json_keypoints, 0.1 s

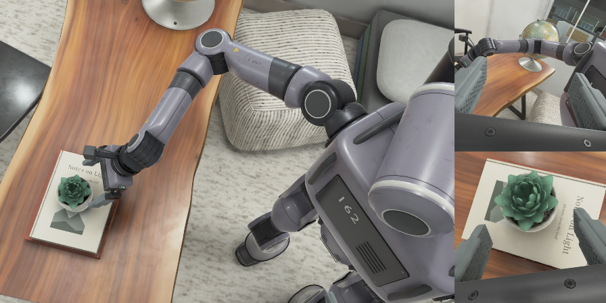R 520 -424 918, 56 -21 -80, -34 -94 1, 94. L 361 53 1273, -20 -98 -7, -97 19 16, 94. Camera 613 -17 2142, -31 -24 -92, -84 53 15
{"right": {"points": [452.9, -398.8, 1014.7, 539.1, -370.2, 917.7, 500.3, -477.3, 918.5]}, "left": {"points": [385.0, 169.9, 1281.3, 305.4, 63.6, 1281.9, 415.8, 41.9, 1264.1]}}

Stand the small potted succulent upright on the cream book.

{"right": {"points": [433.8, -391.8, 1050.7, 519.8, -363.2, 953.7, 481.0, -470.4, 954.6]}, "left": {"points": [384.8, 170.0, 1281.4, 305.2, 63.6, 1282.0, 415.7, 42.0, 1264.1]}}
